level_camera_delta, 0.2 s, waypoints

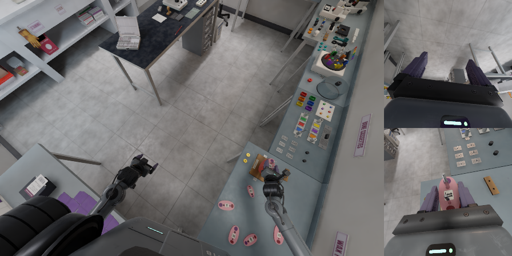R 483 845 86, 44 60 66, 83 0 -55, 47. L -254 800 103, 9 90 43, -86 -15 48, 94. Base. Camera 983, 0 93 36, 100 0 0

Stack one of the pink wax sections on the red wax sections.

R500511500500500501515 L500500500 B500500500
